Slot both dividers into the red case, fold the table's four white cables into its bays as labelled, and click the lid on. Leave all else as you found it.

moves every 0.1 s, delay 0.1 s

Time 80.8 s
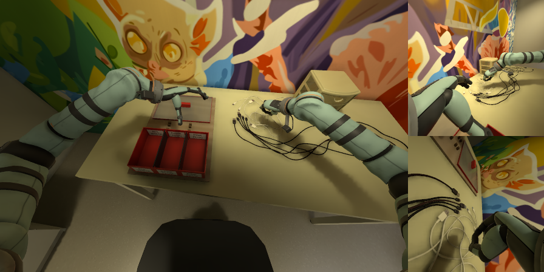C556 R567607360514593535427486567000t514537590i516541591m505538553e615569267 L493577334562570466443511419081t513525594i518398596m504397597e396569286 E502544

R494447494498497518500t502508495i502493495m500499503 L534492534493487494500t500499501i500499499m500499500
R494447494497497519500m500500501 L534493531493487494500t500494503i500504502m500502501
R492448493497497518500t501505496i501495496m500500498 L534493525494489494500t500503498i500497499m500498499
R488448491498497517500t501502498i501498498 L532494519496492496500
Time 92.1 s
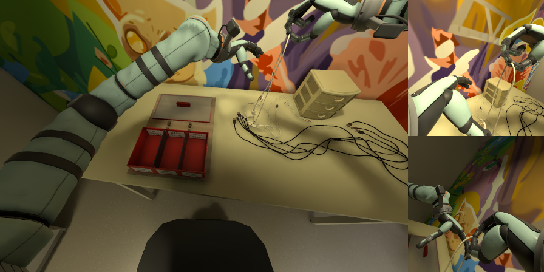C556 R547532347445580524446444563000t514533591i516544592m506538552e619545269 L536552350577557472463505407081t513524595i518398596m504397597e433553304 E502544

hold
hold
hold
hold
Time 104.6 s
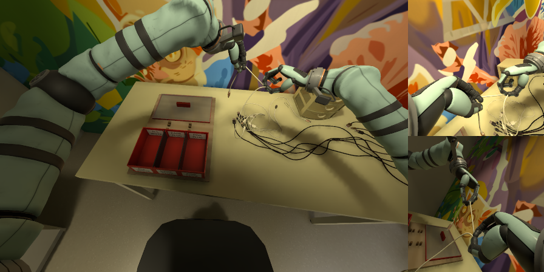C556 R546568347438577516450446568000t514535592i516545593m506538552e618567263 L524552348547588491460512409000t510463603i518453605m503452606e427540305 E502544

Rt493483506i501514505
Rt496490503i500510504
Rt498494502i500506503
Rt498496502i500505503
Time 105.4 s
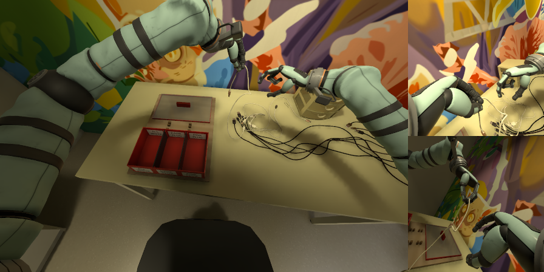C556 R547569347439577516450446568027t502512603i518564603m506538552e618567263 L523552349547588491460512409000t509464603i517457603m503453606e427540305 E502544

Ri500504501
hold
Ri500501500
hold
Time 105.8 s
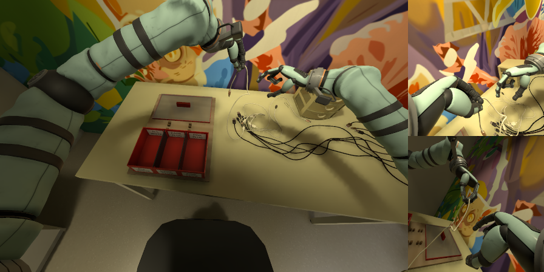C556 R547569347439577516450446568030t502511603i518570605m506538552e618567263 L523552349547588491460512409000t509464603i517457603m503453606e427540305 E502544

hold
hold
hold
R506499498t505494500i497506498m500499508 L492498493501505500500
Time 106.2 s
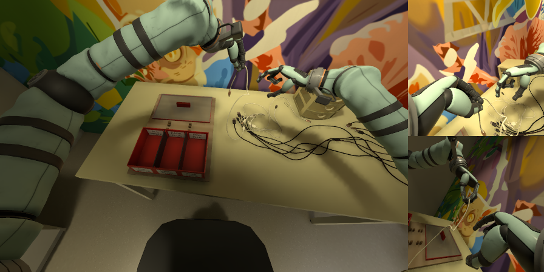C556 R547569347439577516450446568030t502511603i518570605m506538552e618567263 L523552349547588491460512409000t509464603i517457603m503453606e427540305 E502544

R513501498500500498500t510493497i495503490m499499510 L486498486502509501500
R514505500501500494500t510498491i496497487 L482498482502512502500
R513508502502500491500t507503488i498494489m500500504e503493500 L479498479503515503500
R511514504503500487500t503507491i500492495 L474498476503518503500
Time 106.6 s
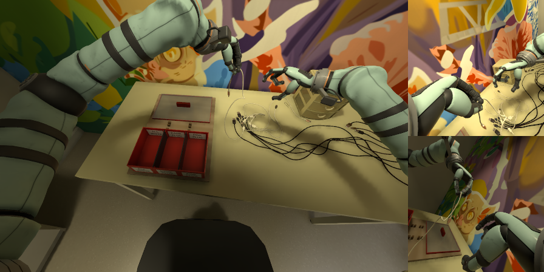C556 R552571347443580517447448567033t511507598i513569594m505537562e619565261 L517551343544589487447514416000t509464603i517457603m503453606e419542303 E502544

R508519506504500482500t502509495i501491499 L471498473503520503500
R503524508505500478500t501510498i501488500 L470498471504521503500
R498527510506500475500t501512499i500494500 L469498470504522504500
R496529511507500473500i501494500 L469498470504522504500
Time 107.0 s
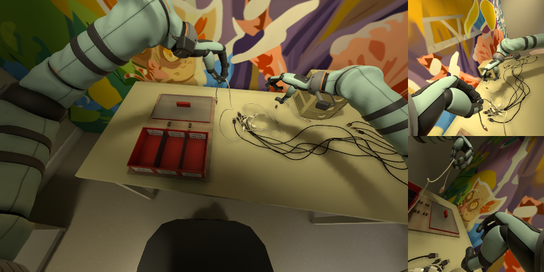C556 R556581351468592522434461564017t514517591i514557592m505536562e618562264 L505551331535592482425516436000t509464603i517457603m503453606e407544299 E502544

R495530511507500473500 L470498471504521504500
R495531510506500474500t501500500i500498499 L473498474503519503500
R495531509506501475500t500498499i501494498m500500499 L477498477502517503500
R496530508505501479500t500498500i500499500m499500500 L482499481502514503500
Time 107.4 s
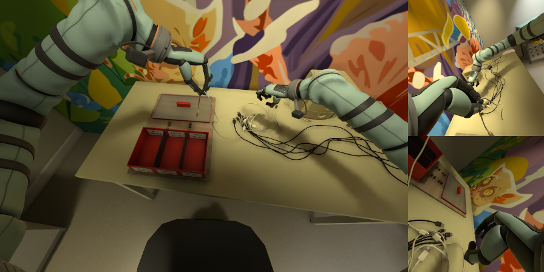C556 R556594356501595530423481561008t514524591i515554592m506536562e615563269 L494551320525595479410515459000t509464603i517457603m503453606e400545295 E502544

R497529507504500483500t500501500i500499500 L486498485501511502500
R498527504503500487500t501508498i501495498m500500499 L491498490500507501500
R498523502502500492500t500502500i500501500m500500501
R499518500502500496500t500501500
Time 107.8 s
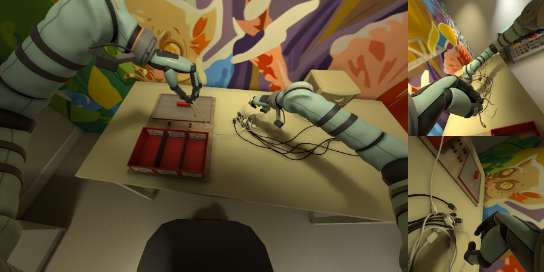C556 R555608360527589536421499561004t515527590i516550590m505536561e608570274 L488551314519596478404514475000t509464603i517457603m503453606e397545293 E502544

R500514499m500500501
R499507499
hold
hold
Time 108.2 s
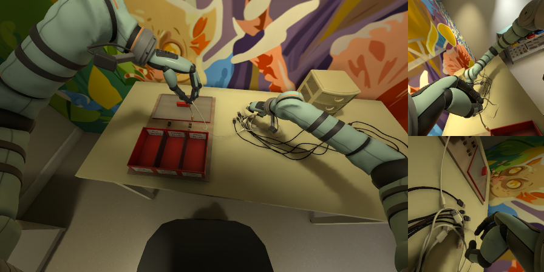C556 R555614360529588538421500561006t515526590i515553591m505536563e607572273 L488551314519596478404513475000t509464603i517457603m503453606e397545293 E502544

hold
hold
L500499499
R501498499
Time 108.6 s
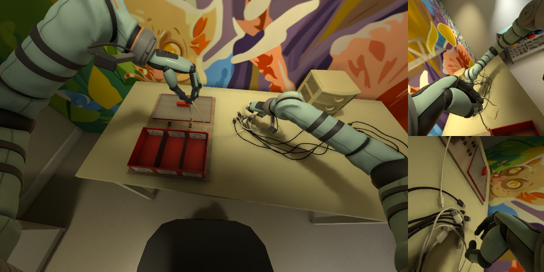C556 R555614360529588538421500561006t515526590i515553591m505536563e607572273 L488551314519596478404513475000t509464603i517457603m503453606e397545293 E502544

L501499499
hold
hold
hold
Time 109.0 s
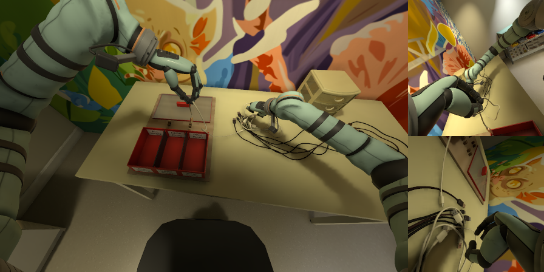C556 R555614360529588538421500561006t515526590i515553591m505536563e608572273 L488551314519596478404513475000t509464603i517457603m503453606e397545293 E502544

hold
hold
R500489499t500499500i500501500 L505490503497496498500
R500479498499500500500t499493500i499507500 L511480509494491496500
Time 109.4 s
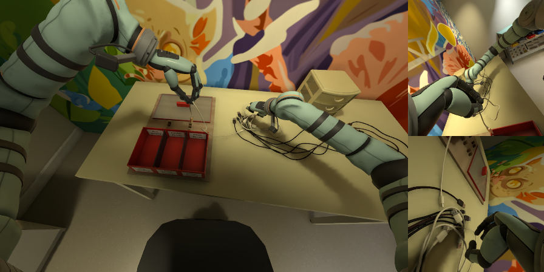C556 R555614360529588538421500561006t515526590i515553591m505536563e608572273 L488551314519596478404513475000t509464603i517457603m503453606e397545293 E502544

R500472497498501503500t499489501i498512500 L517471512491487495500
R499468495497503506500t498487501i498513500 L520466515489485493500
R499467492494505510500 L524463516488483492500
R498468490492506515500t499494500 L526462517488482492500
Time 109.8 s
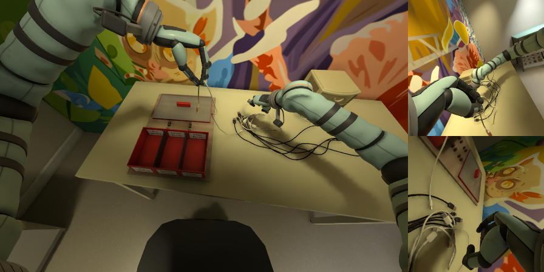C556 R555603359525590535422498563021t514516591i514563591m505536563e610566274 L495540319531590470411516457000t509464603i517457603m503453606e402539296 E502544

R498470488491507518500i500502500 L528465516489483492500
R499471487489509520500 L529468515489484492500
R499472486488509522500 L530472515490485493500
R498473486489509522500 L531475514492487494500
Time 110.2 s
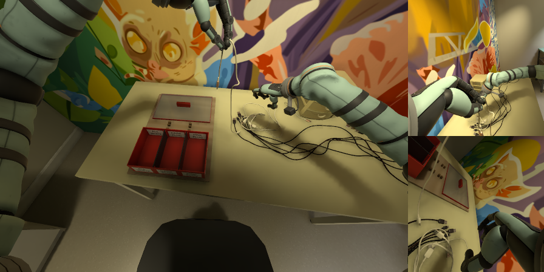C556 R554589353500599517433487573029t513510591i513568591m505536563e615559271 L510523328551578463429514431000t509464603i517457603m503453606e414528301 E502544

R498473486489509522500 L531476513492487494500
R499473485488509522500 L531476513492487493500
R498474485488509521500 L529478511493488494500
R498474485489509521500 L527480510493489495500
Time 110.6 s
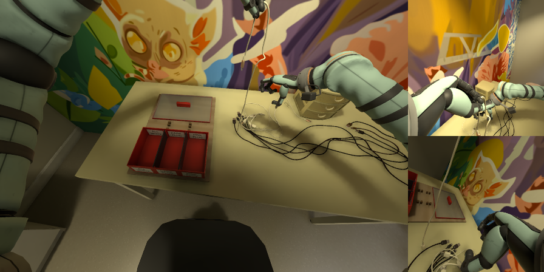C556 R553579347472596504448482583029t513510591i513568591m505536563e618556267 L522514334562570464442510419000t509464603i517457603m503453606e423523302 E502544

R498475485489508522500 L522482509494491495500
R497475485489508522500 L516487506496493496500
R497476486489508520500 L508492503498495498500
R497478486490508518500
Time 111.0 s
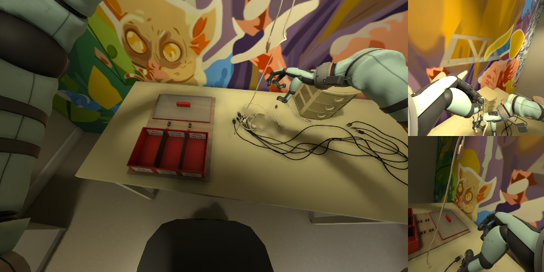C556 R551567340439579493468483593029t513510591i513568591m505536563e623552260 L533506338571562466454505411000t509464603i517457603m503453606e433517303 E502544

R497482488492506516500
R498486491494504512500
R499492495497503506500
R499496498499501502500
